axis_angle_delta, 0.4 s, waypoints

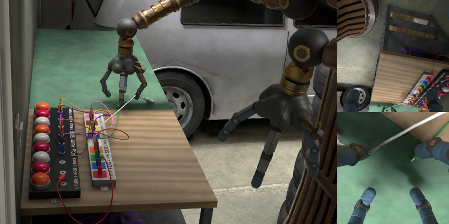R 589 -627 40, 0 0 -100, 98 -21 0, 95, tips 0 -57 179, 58 0 179, 0 58 179, -58 0 179. L 395 366 322, 5 -20 -98, 53 83 -15, 195, tips 0 110 179, 110 0 179, 0 -110 179, -110 0 179. Base. Camera 892 1336 885, -23 -88 -42, -97 21 10

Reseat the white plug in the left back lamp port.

right position: -0.6 -1.1 0.0; rotation: 0.85 -0.41 -0.32 0.6; gripper: 9.6; thumb: 0.0 0.0 0.0; index: 0.0 0.0 0.0; middle: 0.0 0.0 0.0; ring: 0.0 0.0 0.0
left position: -0.1 0.0 0.0; rotation: 0.57 -0.82 0.01 0.3
base: 0.0 0.0 0.0
